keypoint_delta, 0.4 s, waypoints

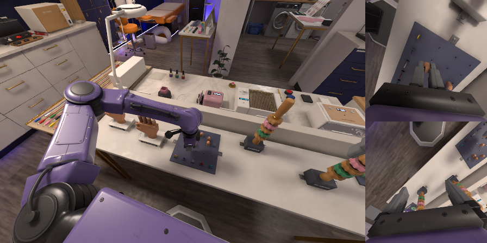R 373 223 75, 0 100 0, -65 0 76, 94. L 29 556 306, 0 100 0, -1 0 100, 17. Base. Camera 618, 0 76 65, 100 0 0

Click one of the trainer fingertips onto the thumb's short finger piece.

R500500500 L403356541502500482497500515 B500500500
